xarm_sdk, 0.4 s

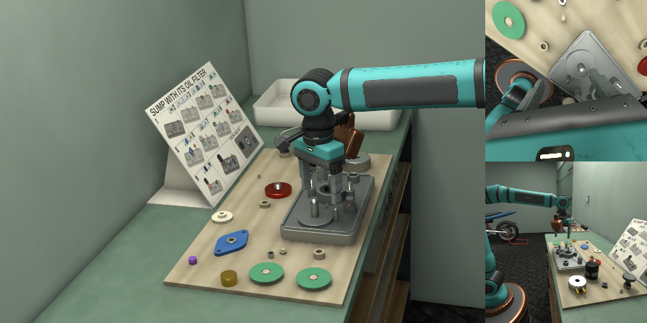R 575 -109 134, 0 -1 -100, 75 -66 0, 86. Camera 385 1150 788, 25 -88 -41, -97 -23 -10
arm.set_servo_cartesian([575.5, -109.3, 134.3, 179.9, 0.3, 49.0])
arm.set_gripper_position(666)

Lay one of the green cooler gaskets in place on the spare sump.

arm.set_servo_cartesian([575.1, 27.1, 110.3, 180.1, -0.1, 49.1])
